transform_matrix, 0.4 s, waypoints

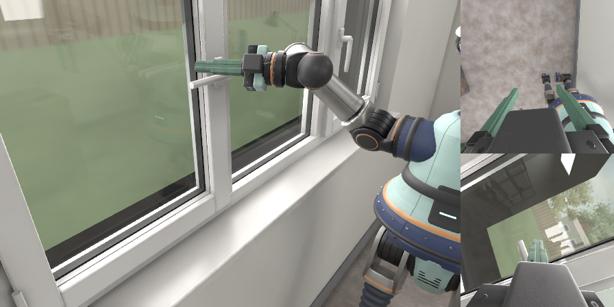R 482 -463 1424, 40 -92 0, -45 -20 87, 0. L 382 232 1293, 0 0 -100, 0 -100 0, 80. Camera 960 42 1568, -66 -60 -45, -66 75 -3
right matrix: 0.797 -0.450 0.403 0.482 0.349 -0.201 -0.915 -0.463 0.493 0.870 -0.003 1.424; gripper: 0.000
left matrix: 1.000 0.000 0.000 0.382 0.000 -1.000 -0.002 0.232 0.000 0.002 -1.000 1.293; gripper: 0.080

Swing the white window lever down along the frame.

right matrix: 0.796 -0.451 0.403 0.485 0.346 -0.207 -0.915 -0.470 0.497 0.868 -0.009 1.414
left matrix: 1.000 0.000 -0.001 0.382 0.000 -1.000 -0.001 0.232 -0.001 0.001 -1.000 1.293
